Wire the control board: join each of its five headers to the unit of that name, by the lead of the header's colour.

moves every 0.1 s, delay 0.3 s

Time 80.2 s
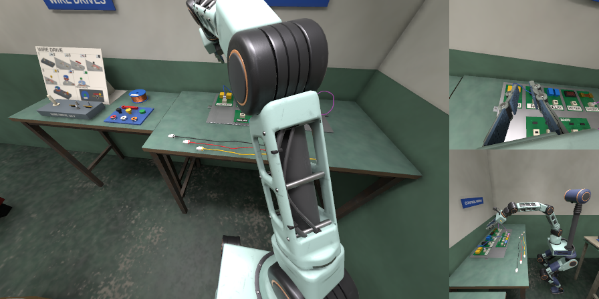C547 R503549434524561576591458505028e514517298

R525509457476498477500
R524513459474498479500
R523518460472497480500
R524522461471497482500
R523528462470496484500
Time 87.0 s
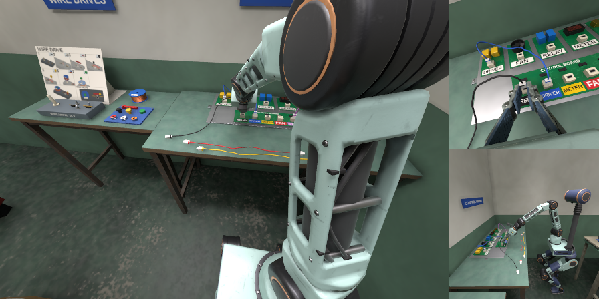C547 R523600411510573568599500485015e525508286

hold
R500502500
R500503499499499501500
R500504499
R500503499
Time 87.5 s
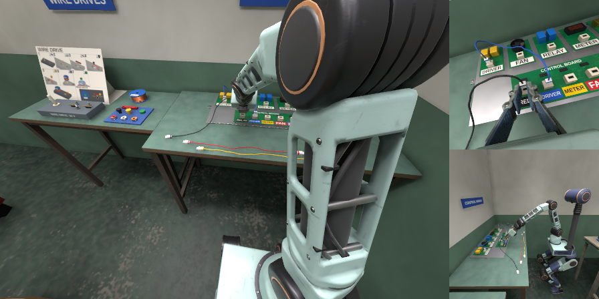C547 R523600412510573568599500485015e525509287

R499504500
R500503500
R500503500
R500504500
R500505499
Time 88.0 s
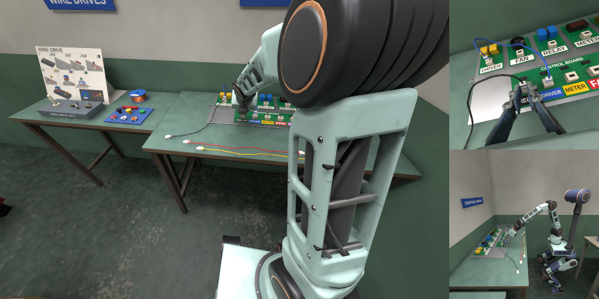C547 R523602411509574567599500486015e526509287

R500506499
R500508499
R500510499
R500511499498500500500
R500513499
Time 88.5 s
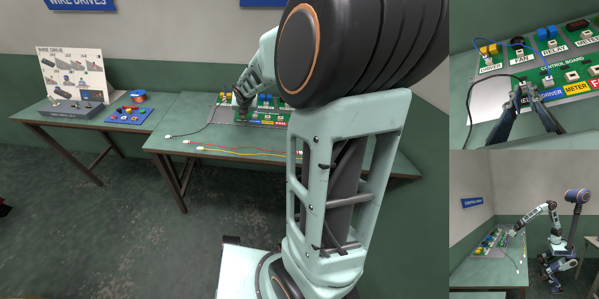C547 R523603411509573568599501486015e525509288

R500514499
R500513498
R500515498
R499518498496501500500
R499520498
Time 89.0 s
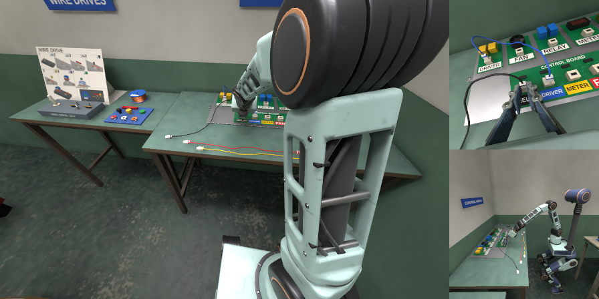C546 R523605412509572568599501487015e524509289

R500501501500500500500
R500500501500499500500
hold
hold
hold
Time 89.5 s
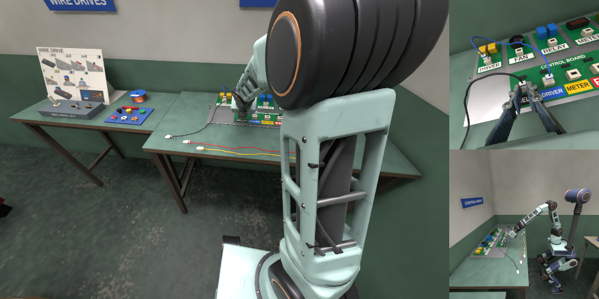C547 R523605411509572569599501486015e523509288

hold
R500501501500500500513
hold
hold
hold
R501501501
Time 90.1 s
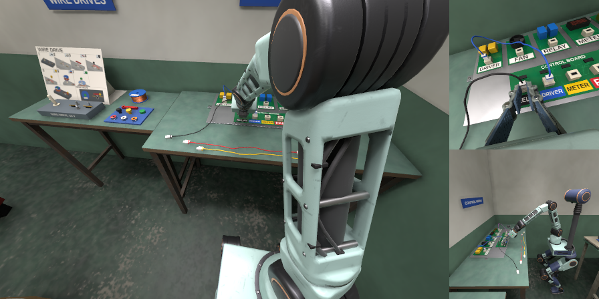C547 R523605411509572569599501486017e524509288

hold
hold
R500493497
R499483491
R495471483501500502500
R491466478501501506500
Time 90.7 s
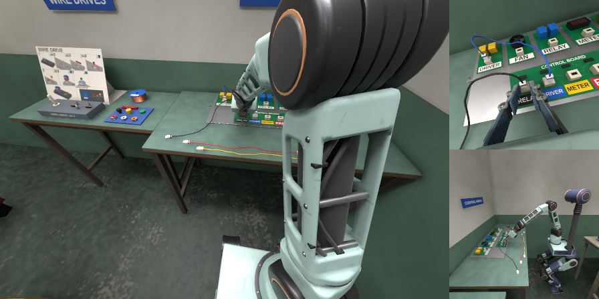C547 R523605411509572569599501486027e524509287

R482468476501503515500
R473473477500505524500
R469485482498505529500
R468494487496505530500
R468500491493505531500e512500501
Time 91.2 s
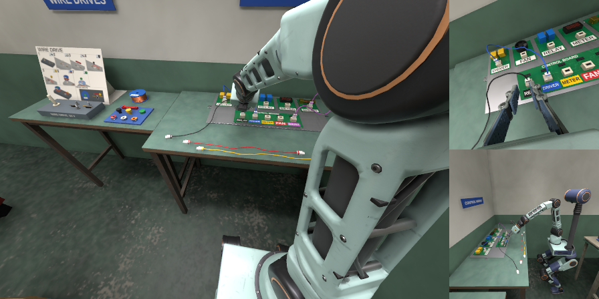C547 R517589401500572570597517483028e532503271

R468502493490505530500
R468503493487505530500
R466503493484504529500
R467503493481505527500
R468504493479505525500
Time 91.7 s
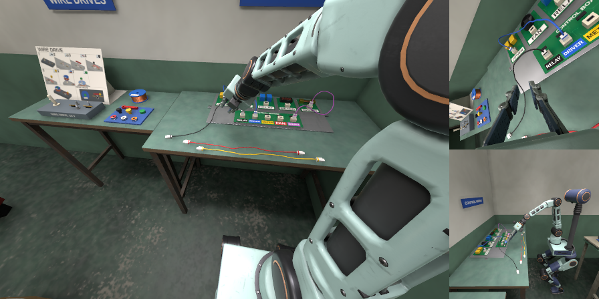C547 R500587395467570563572562469028e537503272

R468504492477504523500
R469504492475504520500
R470505492473504517500
R469505492471503515500
R470505492470503512500
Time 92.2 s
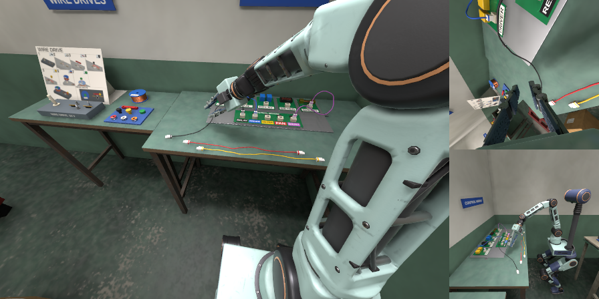C547 R483589391439568541536569437028e539507284

R471505492470503508500
R467506491469503505500
R463510491470503503500
R463518491477502501500
R468524492485502500500
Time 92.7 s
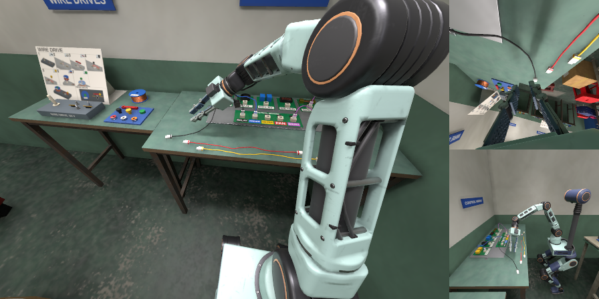C547 R466591386426566507518530406028e536516303

R477523495493501500500
R486518498
R494510499
hold
hold
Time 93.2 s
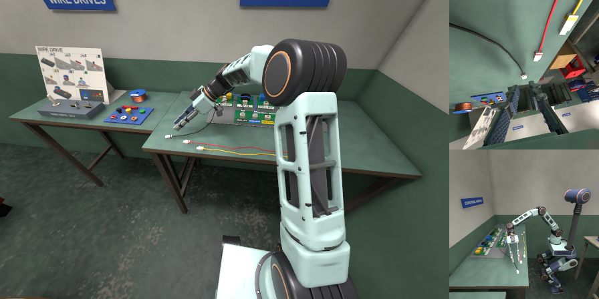C547 R450601382425565488516500401028e529525313

hold
R494505499
R487509497500501500500
R485511496
R488510496
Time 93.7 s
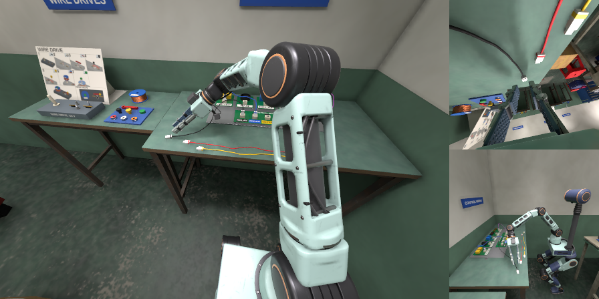C547 R449603382425565489515500401028e529525313

R491510498
R493509499
R496507499
R497506499
hold
